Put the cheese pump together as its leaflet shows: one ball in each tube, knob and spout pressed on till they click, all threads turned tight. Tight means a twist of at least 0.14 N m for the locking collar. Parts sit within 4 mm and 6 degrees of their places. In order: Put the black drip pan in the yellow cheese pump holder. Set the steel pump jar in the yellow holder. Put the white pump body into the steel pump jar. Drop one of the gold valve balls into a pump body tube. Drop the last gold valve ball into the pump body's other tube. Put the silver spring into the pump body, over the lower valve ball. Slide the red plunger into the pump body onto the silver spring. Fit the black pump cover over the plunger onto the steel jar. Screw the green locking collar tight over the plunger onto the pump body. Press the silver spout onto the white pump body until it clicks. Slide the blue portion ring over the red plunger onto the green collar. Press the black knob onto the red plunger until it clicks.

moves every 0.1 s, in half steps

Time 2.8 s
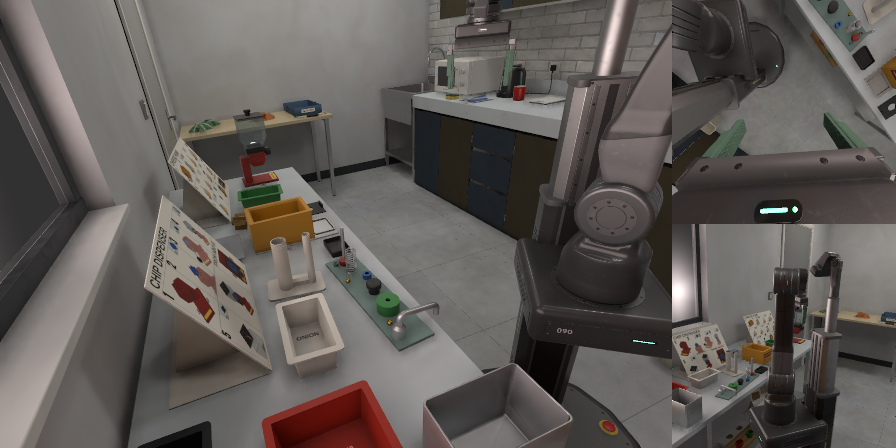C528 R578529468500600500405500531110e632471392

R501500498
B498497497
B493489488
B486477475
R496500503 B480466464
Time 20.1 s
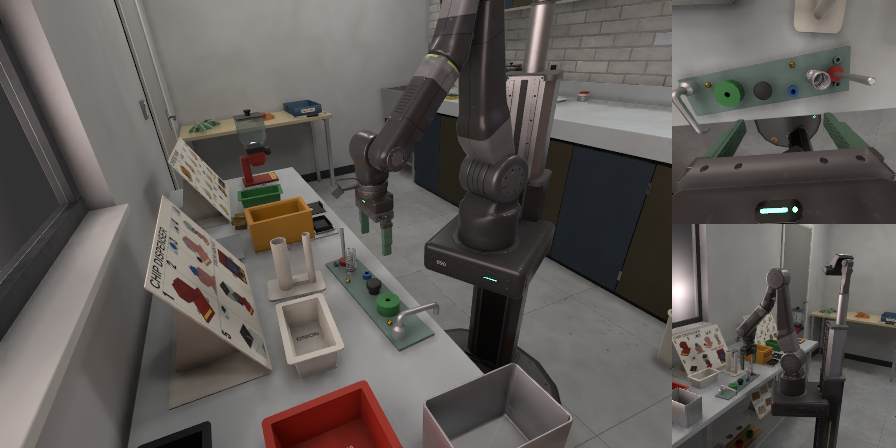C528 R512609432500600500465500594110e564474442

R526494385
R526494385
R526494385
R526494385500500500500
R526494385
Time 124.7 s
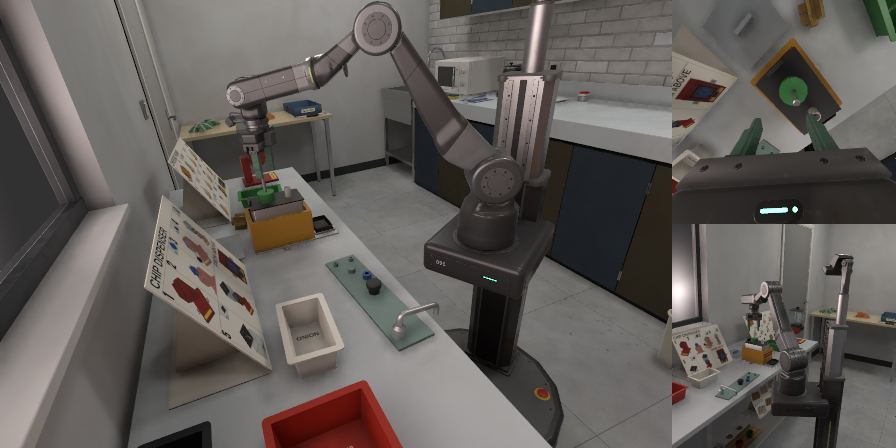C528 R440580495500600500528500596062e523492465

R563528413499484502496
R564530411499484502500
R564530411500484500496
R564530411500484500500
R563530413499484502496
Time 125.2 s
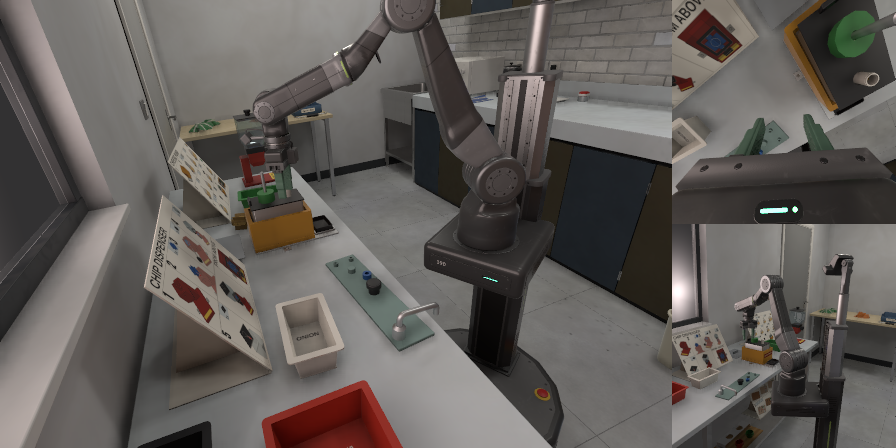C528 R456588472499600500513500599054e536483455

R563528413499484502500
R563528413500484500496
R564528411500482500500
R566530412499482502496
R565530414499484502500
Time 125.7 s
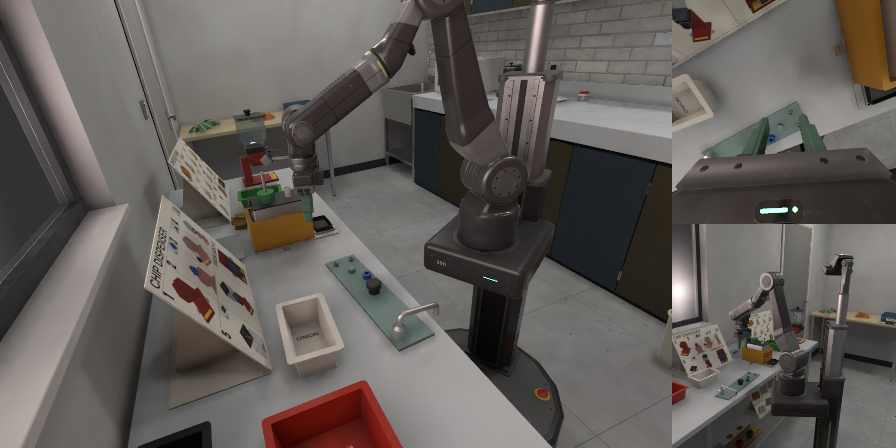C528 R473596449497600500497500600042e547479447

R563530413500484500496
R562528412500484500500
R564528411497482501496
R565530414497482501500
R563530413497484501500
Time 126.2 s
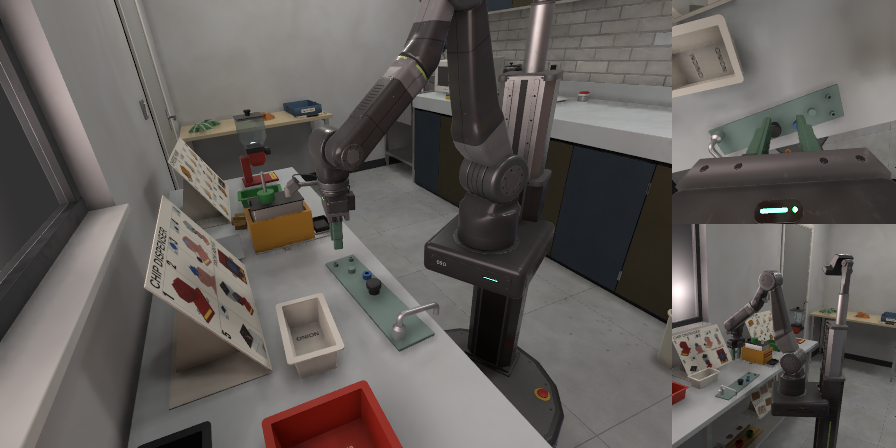C528 R490604426496600500482500598034e554477438

R563530413499484502500
R564528411499484502500
R564528411498484499500
R562530412498484499500
R561532414498484499500
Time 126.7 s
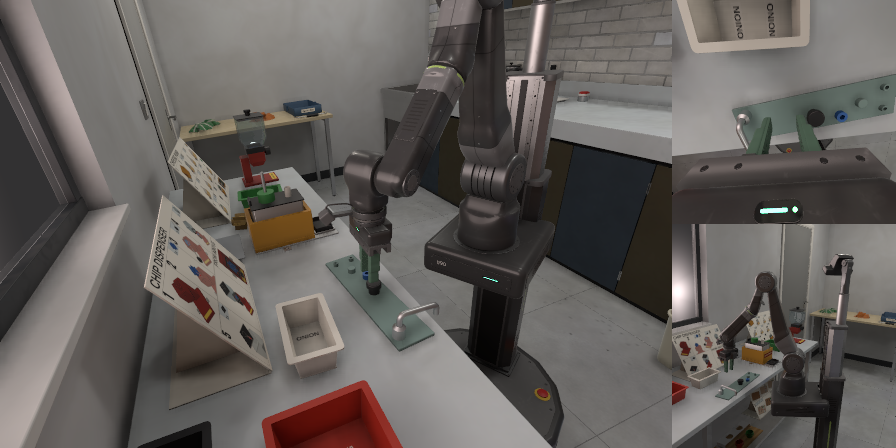C528 R507612402495600499468499595034e558479427

R558528419497484501500
R552524427497486501500
R540518446498490499500
R527512464498492499500
R513506484
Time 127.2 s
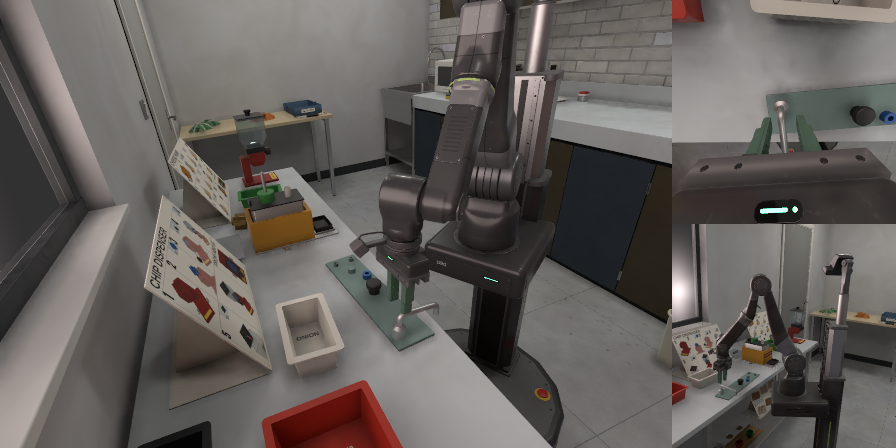C528 R518618387495600498458500591034e561481416

R503500495
R500498500
hold
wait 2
R499500502
hold
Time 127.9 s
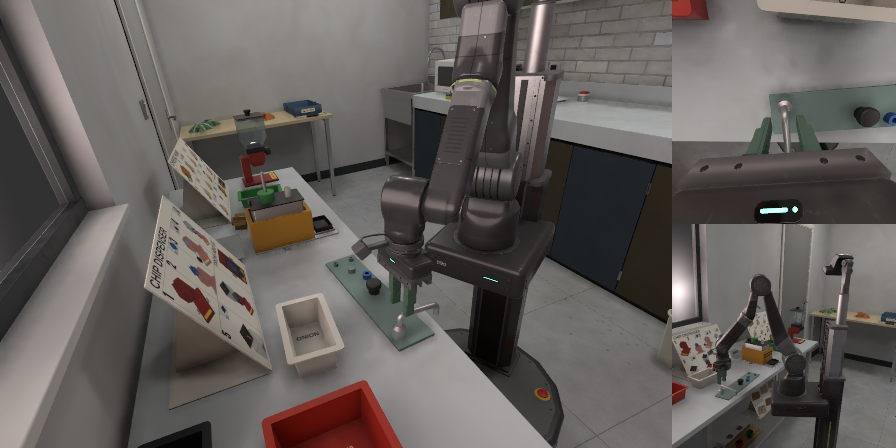C528 R519619385495600497457500590034e561481416

hold
hold
R499510502
R499522502499500502500
R499536502
R499540502
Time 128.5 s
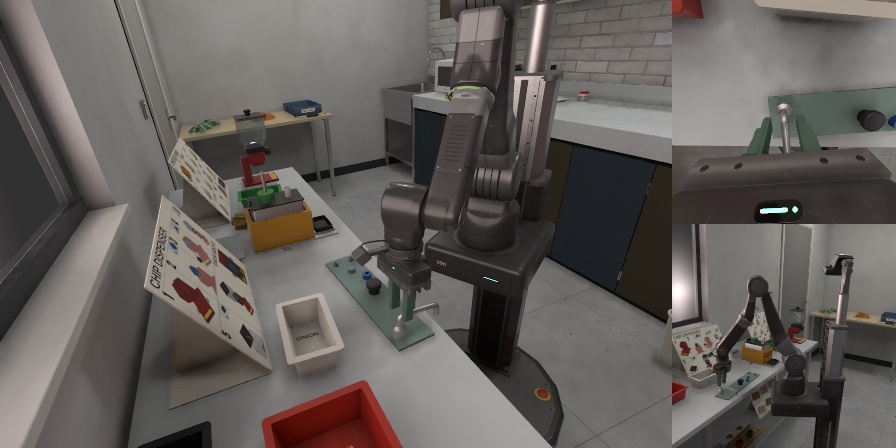C528 R519623385495600497457500590034e559484413

R497536501
R498524499
R500512500
hold
hold
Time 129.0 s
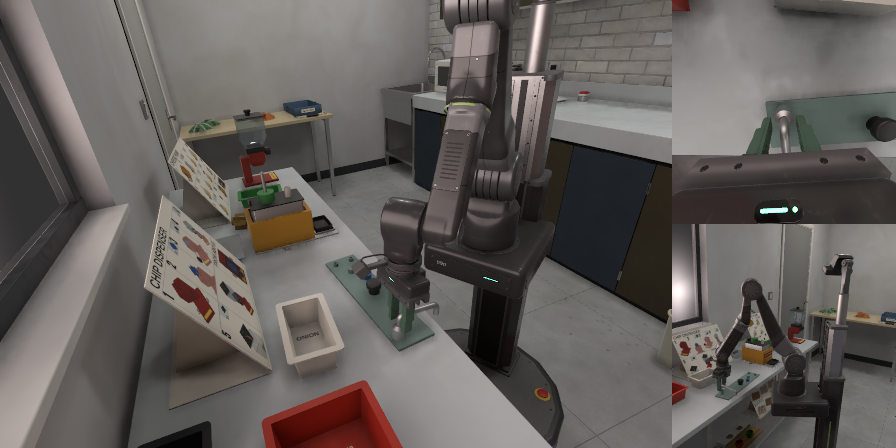C528 R518629385495600497457500590034e555487408

hold
R502500501500502500466
hold
hold
R501498503
hold
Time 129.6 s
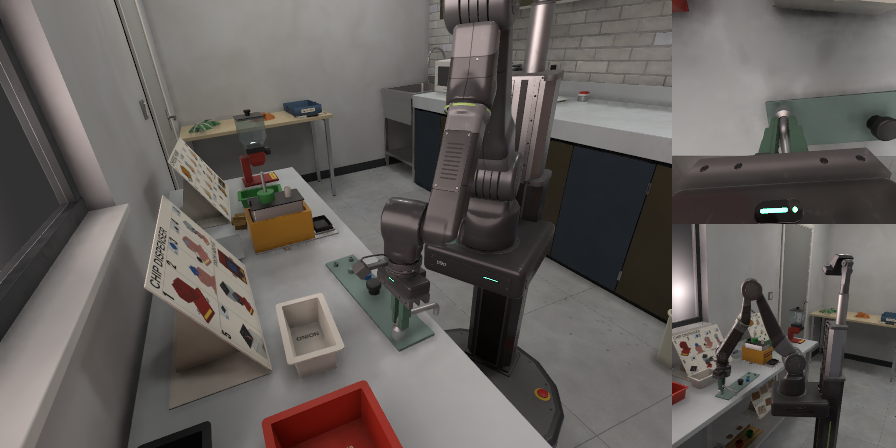C528 R518629385495600497457500590012e555487408

hold
R502490501
R502472501
R498450508
R489430521
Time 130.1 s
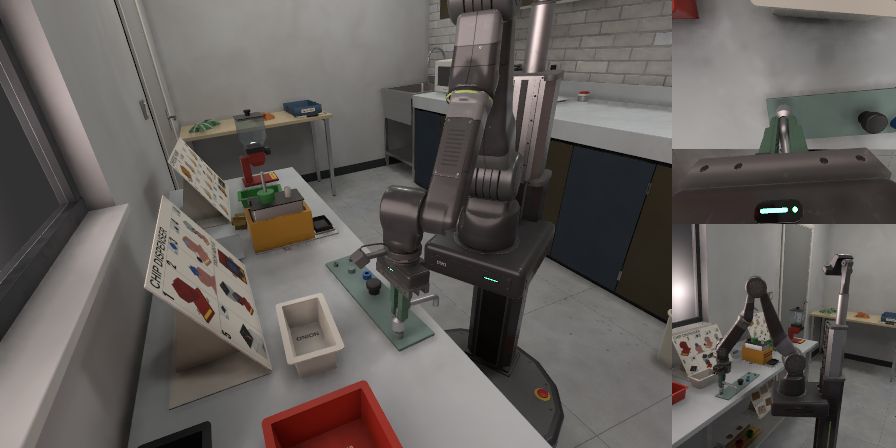C528 R518622386495600497457500590012e558484412

R478428545
R463444571
R454462589503502499500
R450470596
R450472596503502499500
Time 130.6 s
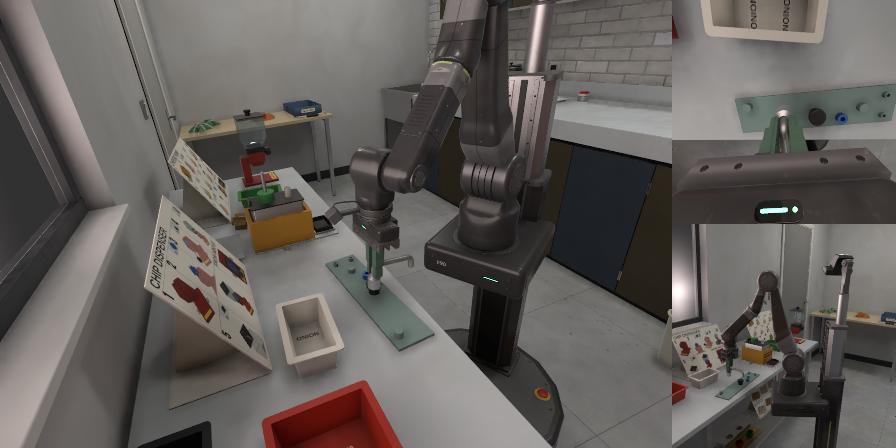C528 R507609406495600497458501591012e561477430

R450474596
R449474598503502499500
R449474598
R450474596
R450474596503502499500
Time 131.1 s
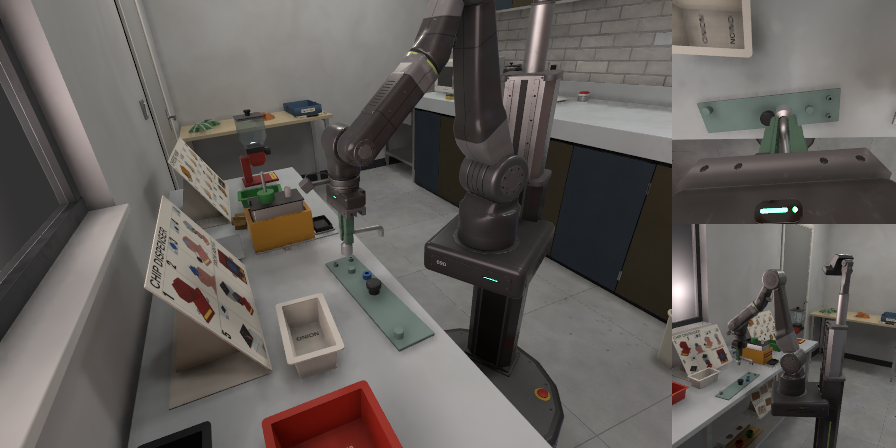C528 R493602432496600498459501591012e558476441

R448472595
R448474595501502498500
R450474596
R449474598503502499500
R448474595
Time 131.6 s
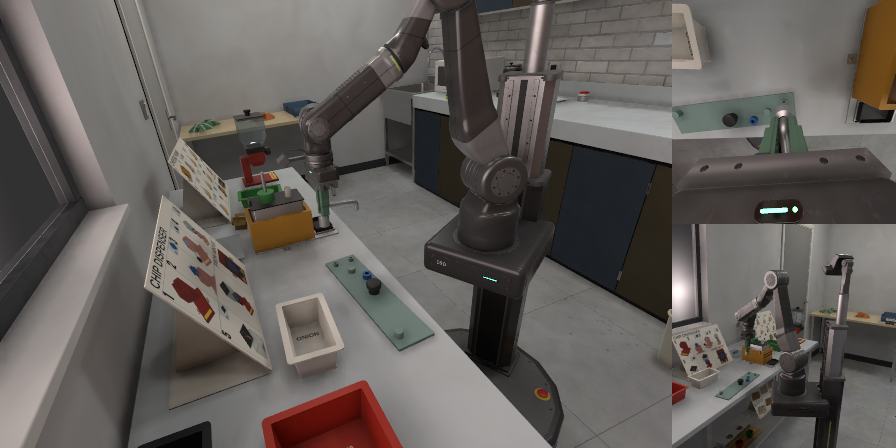C528 R479595457498600498461501592012e552477450

R448474595503502499500
R450474596
R450474596503502499500
R451474594
R451472594501502498500
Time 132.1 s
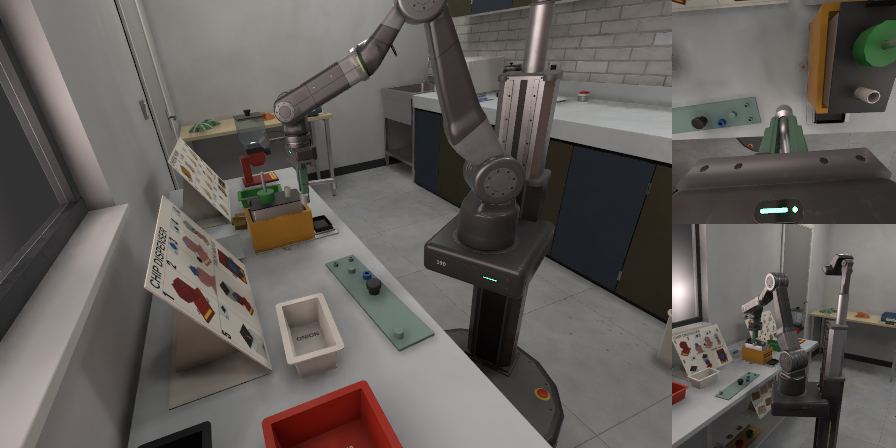C528 R465588482499600499462501592012e542481458

R451472594
R451472594503502499500
R453476590
R456480583
R464488567500502500500
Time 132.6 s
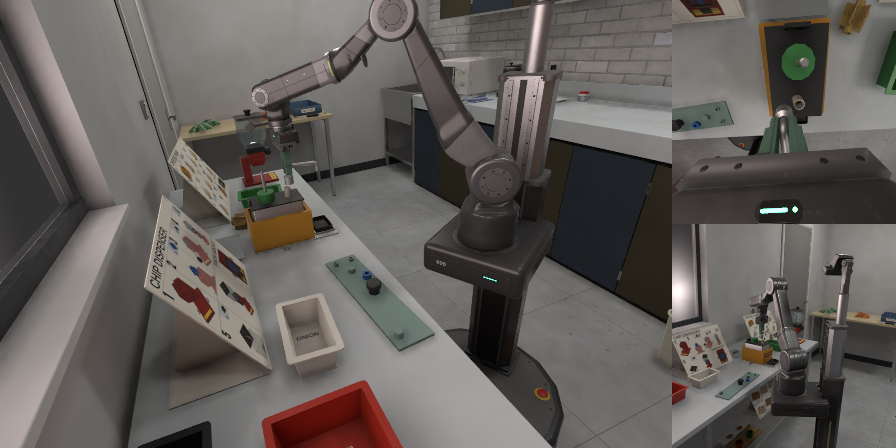C528 R452582506500600499463501593012e531488469

R478498545
R488504523
hold
hold
hold
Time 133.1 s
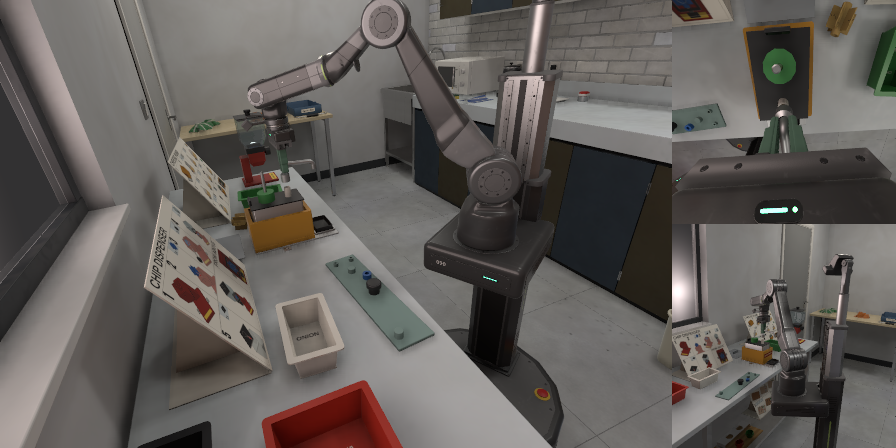C528 R450583511500600499464501593012e527491472

R503500499
hold
R504500497
hold
hold
hold
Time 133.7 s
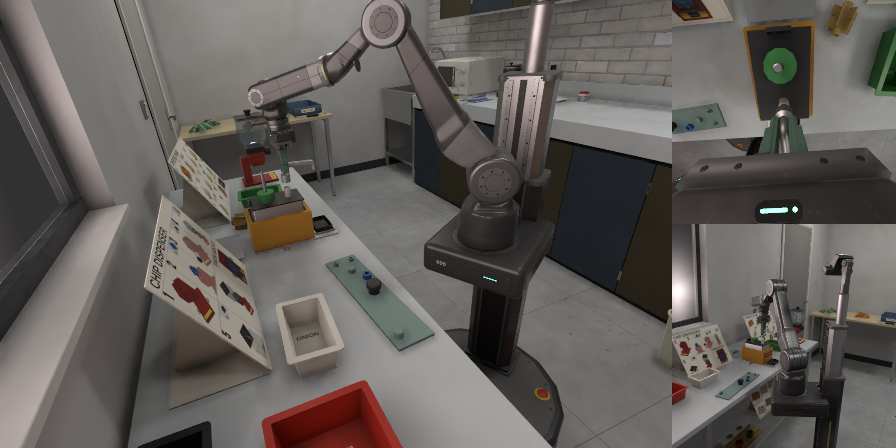C528 R450583510500600499464501593012e527491472

R501510498500502500500
R501522498500504500500
R502526496
R501522498
R501520498
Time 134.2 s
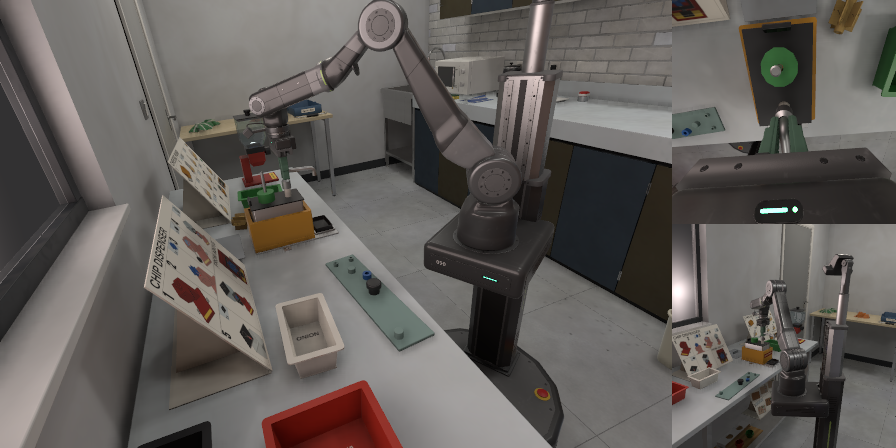C528 R449588510500600499465501594012e525492472

R503520499
R503528499
R503536499
R503542499
R504548497
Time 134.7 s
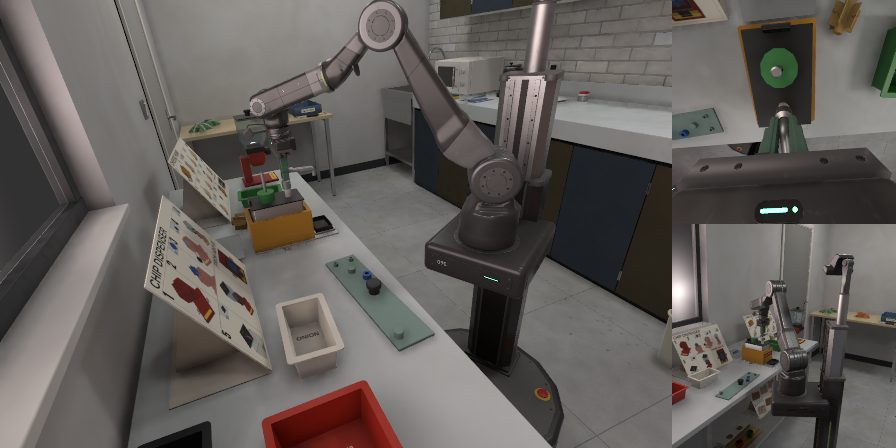C528 R449589510499600500465499594012e525492472

R504550497
hold
hold
R505534498
R504520497
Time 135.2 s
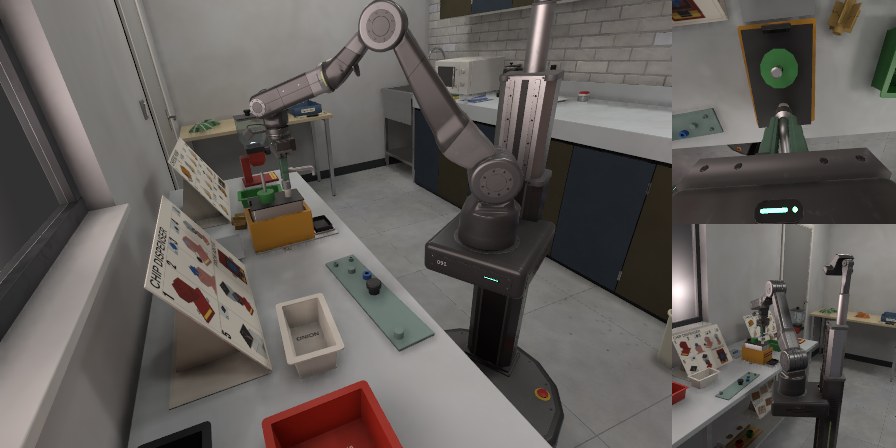C528 R449589510499600500465499594012e525492472

R503506499
R504494497
R504492497
hold
hold
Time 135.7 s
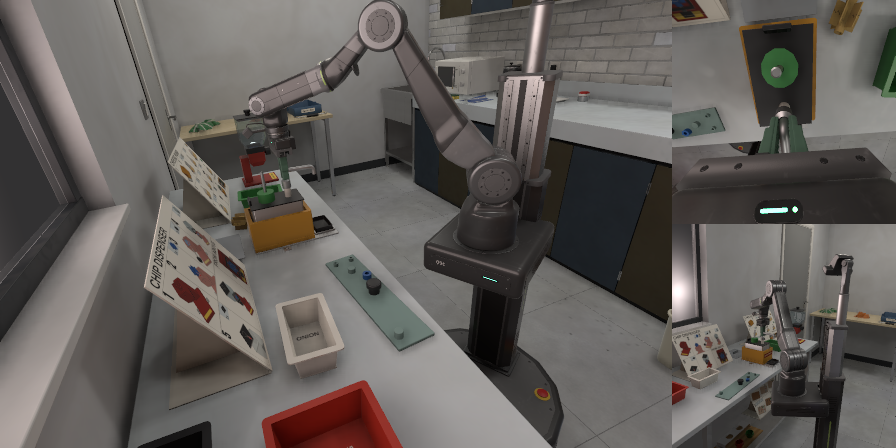C528 R449588510500600499465501594012e525492472

R503496499
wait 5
R503502499
R503506499500500500518
hold
hold
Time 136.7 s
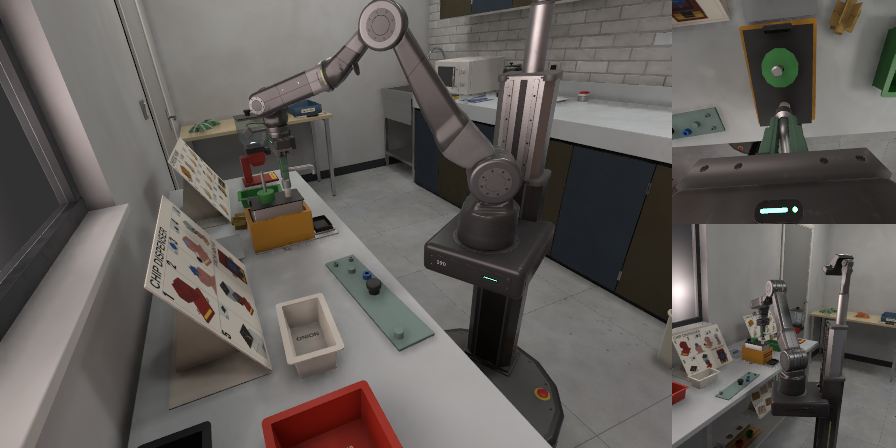C528 R449588510500600499465500594012e525492472

hold
hold
hold
hold
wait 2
R503500499500500504500
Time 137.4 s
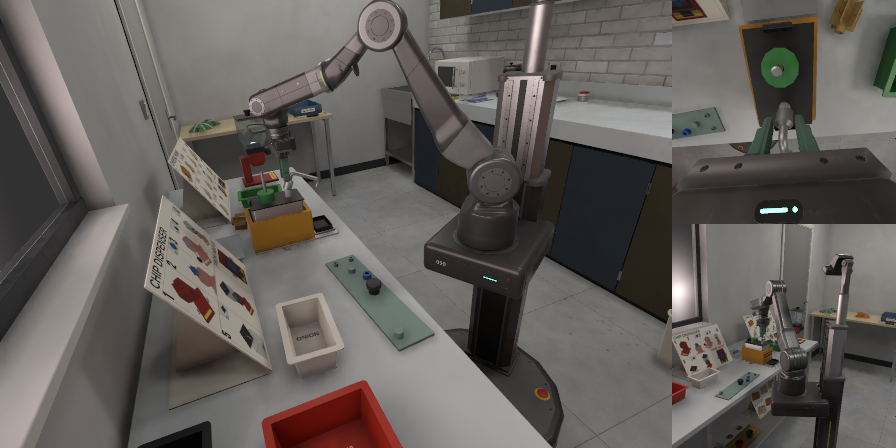C528 R449589510500600499465501594030e525492472

R504500500500500509500
R506498501500500513500
R506498501499500515500
R504500500499500515500
R505500498499500515500
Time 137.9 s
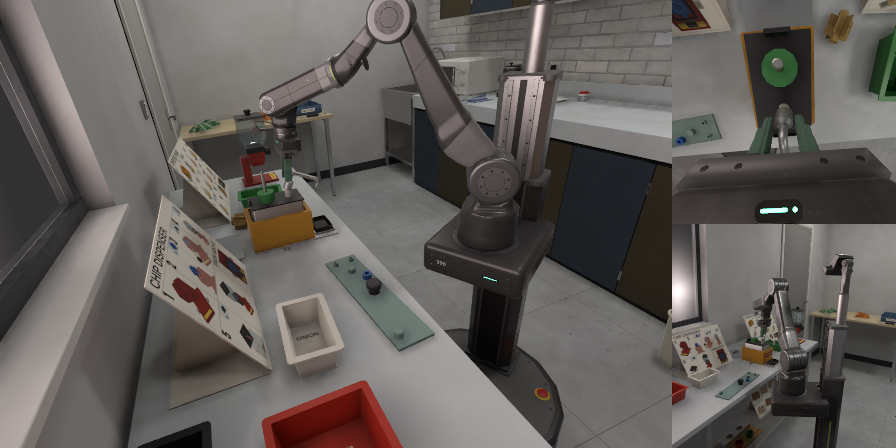C528 R450589510488599499466497594030e530489472

R507500499499500515500
R506498501499500515500
R506498501497498514500
R506498501497498514500
R506498501499500515500
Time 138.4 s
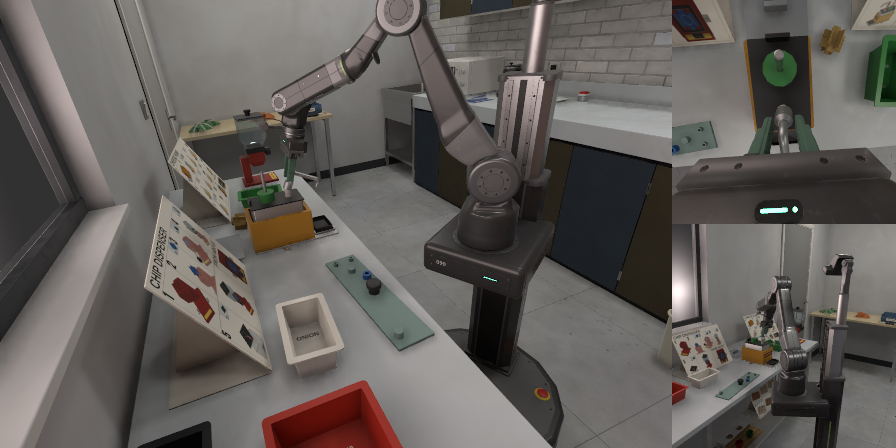C528 R452589510474597497465494594030e536485472

R507500499500500513500
R505498498500500513500
R504498500497500514500
R506498501498500513500
R504498500499500511500
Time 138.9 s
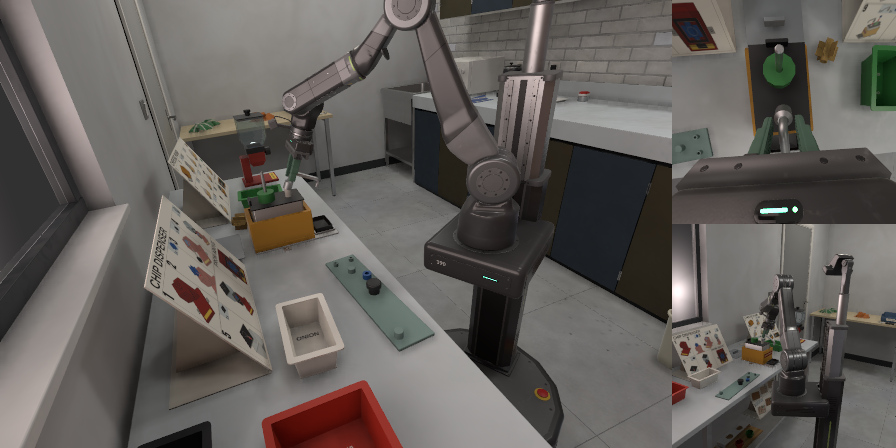C528 R453589511463593496466491594030e540483472

R504498497
hold
R501500498499500502500
hold
hold
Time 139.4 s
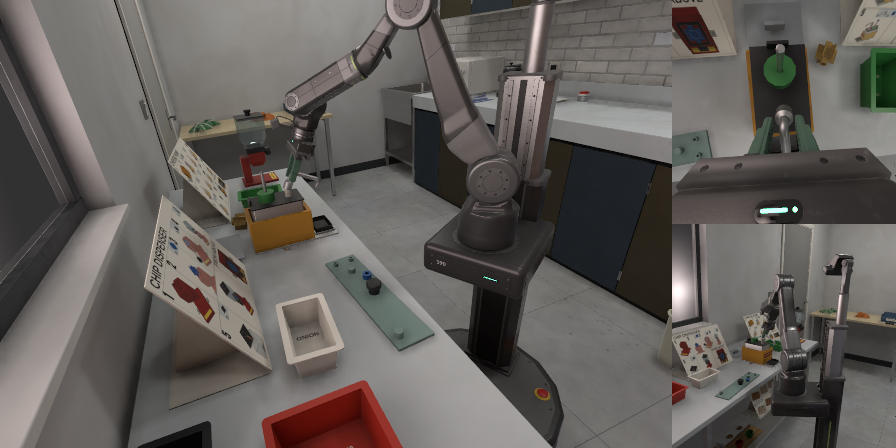C528 R453589511461592495467491594030e541483472

R503498499500500500470
hold
hold
hold
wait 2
R501498498501500498500
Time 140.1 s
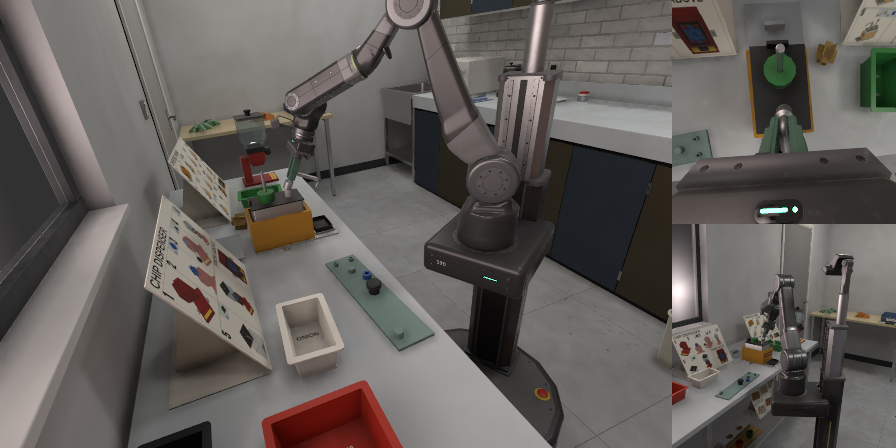C528 R453589511461592495467491594012e541483472

R498498499502500492500
R496498498502500483500
R493500496502500474500
R491500496504500469500
R492500498504500469500
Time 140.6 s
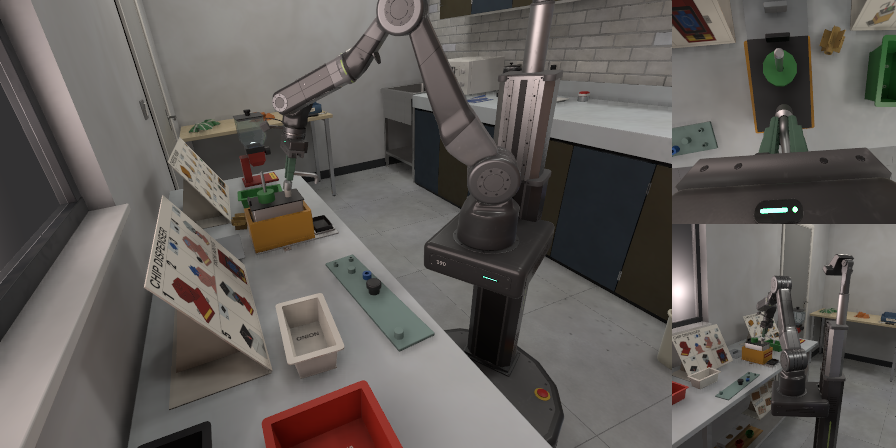C528 R451589510478598497465495594012e535486472

R493500496504502469500
R495500497503502472500
R495500497503500477500
R498500499500500487500
hold
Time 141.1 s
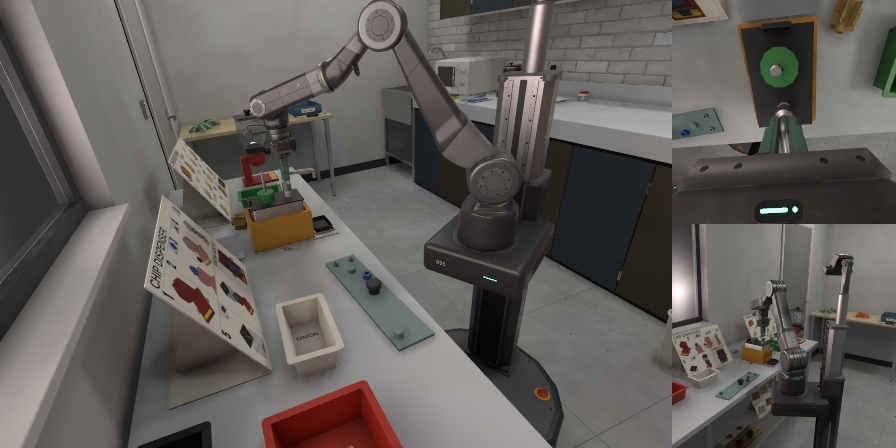C528 R449590510501600500465500594012e525492472

hold
hold
R503506499
R503514499
R501518498
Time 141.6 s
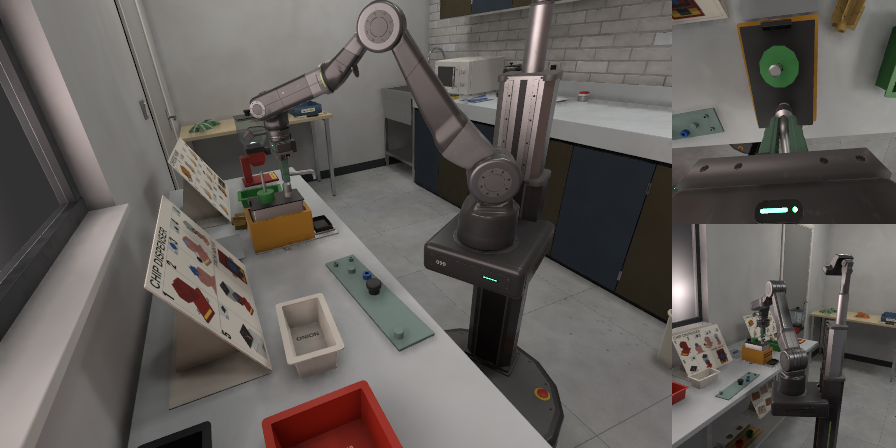C528 R450591510500600499466501594012e524493473

R501516498
R501522498
R501528498
hold
hold
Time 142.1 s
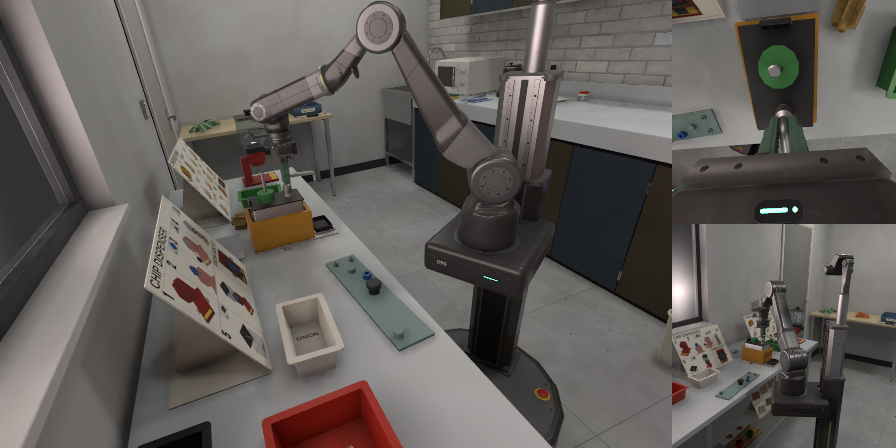C528 R450592510500600500466500594013e524493473

hold
R501514498
R503504499
R503498499
R504492497
R504490497
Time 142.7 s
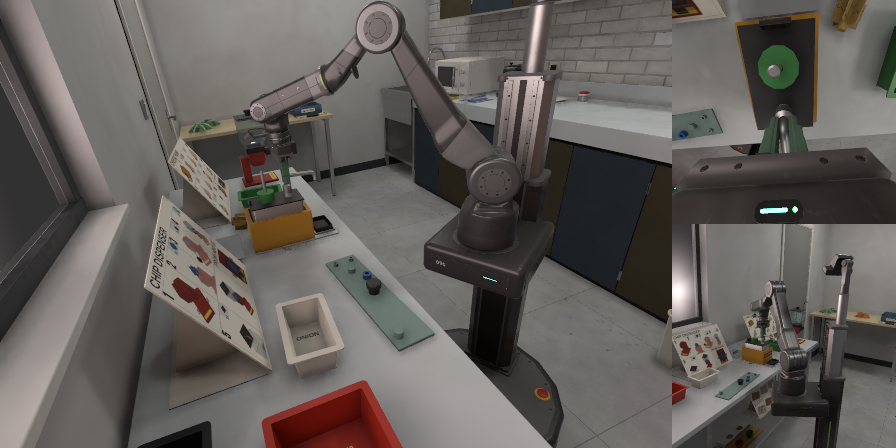C528 R450592510501600499466501594012e524493473

hold
hold
hold
hold
hold
R503494499
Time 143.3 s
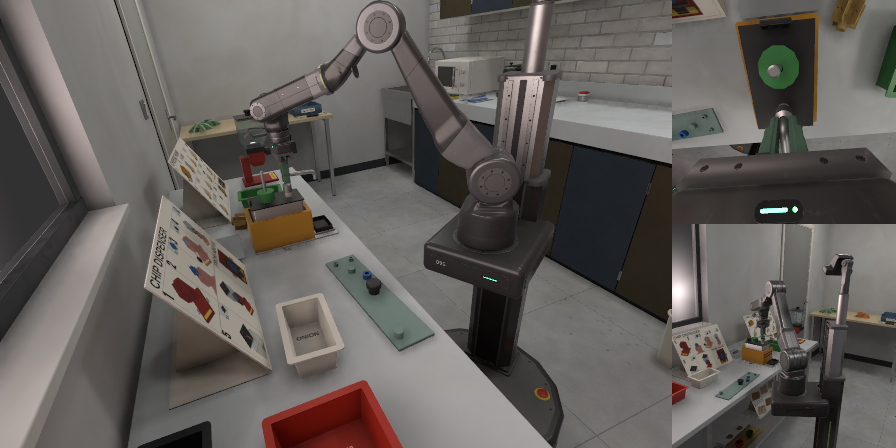C528 R450592510501600500466501594012e524493472

hold
hold
hold
R501500498
R501504498500500500518
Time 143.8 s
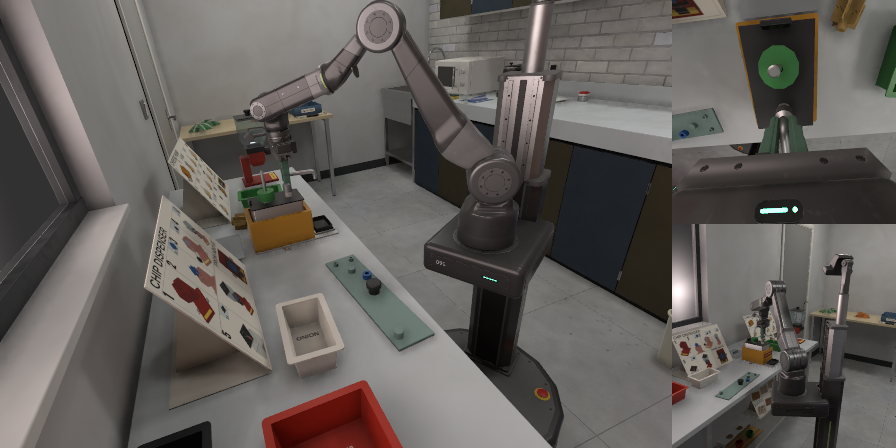C528 R450591510501600500466501594012e524493472

hold
hold
hold
hold
hold
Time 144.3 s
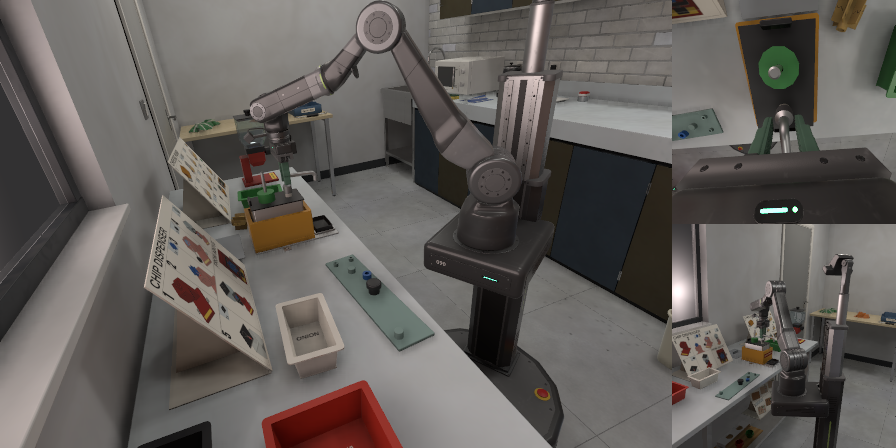C528 R450592510501600500466501594030e524493472

hold
hold
R503502499
hold
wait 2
R501482498
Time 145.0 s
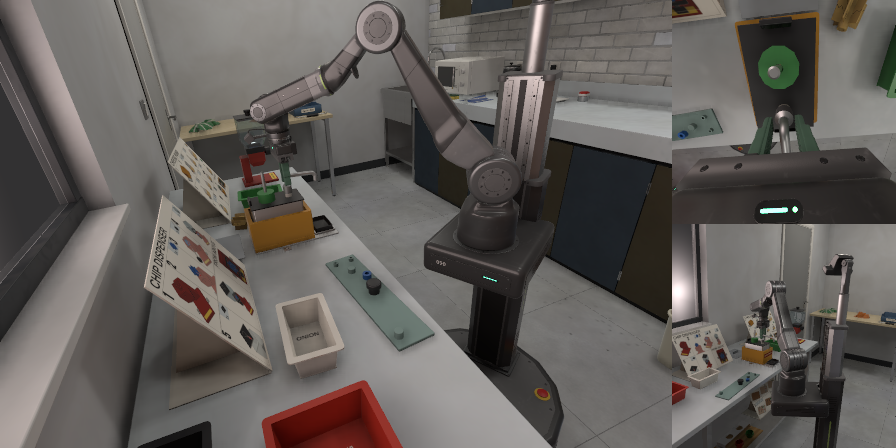C528 R450592510501600500466501594030e524493473

R501462498
R504434497
R512422490500500500508
R530452462
R551498434
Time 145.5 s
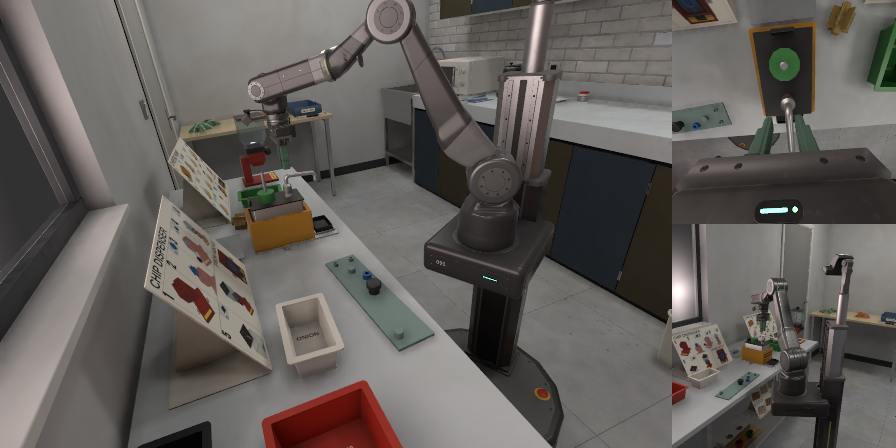C528 R452579507500600500466501594030e531488470

R560532420
R560546420
R559552422
R560552425
R561552423
